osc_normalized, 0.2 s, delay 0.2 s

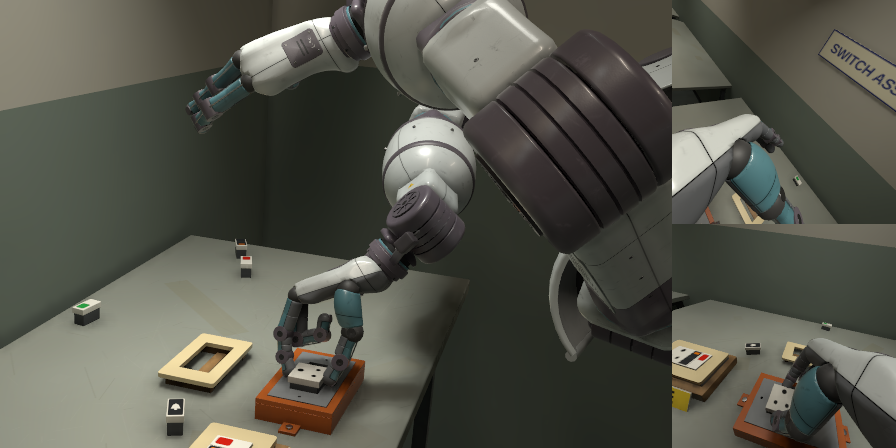R 500 302 906, -8 38 -92, 97 23 1, 22, tips 22 29 153, 22 88 154, 9 56 79. L 614 317 1264, 72 -43 -55, -34 -90 26, 119, tips 21 14 152, 30 -130 154, 6 -130 154. Base. Camera -47 1185 1420, 49 -82 -28, -85 -53 7

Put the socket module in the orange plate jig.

[0.000, 0.000, 0.000, 0.000, 0.000, 0.000, 0.60, -0.003, -0.048, 0.009, -0.006, 0.057, 0.010, 0.000, 0.000, 0.000, 0.000, 0.000, 0.000, 0.000, 0.000, 0.000, -1.00, 0.000, 0.000, 0.000, 0.000, 0.000, 0.000, 0.000, 0.000, 0.000, 0.000, 0.000, 0.000]
